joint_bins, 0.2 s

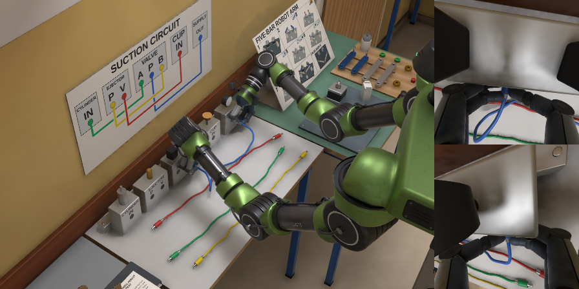R joints 17 40 61 62 -104 91, 695 -258 44, 9 34 -94, -6 -94 -34, 5, tips 0 -10 126, 12 12 131, -12 11 130. L joints -14 40 68 37 -89 110, 696 -2 44, 10 0 -99, 3 -100 0, 5, tips 0 11 127, 12 -12 131, -12 -11 129. Torso joints 522. Base. Camera -97 996 1384, 41 -59 -70, -82 -57 0

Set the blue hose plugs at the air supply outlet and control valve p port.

128 128 128 128 128 128 5 128 115 136 128 140 133 128 139 133 128 128 128 128 128 128 7 128 141 135 128 116 133 128 117 132 128 128 128 128
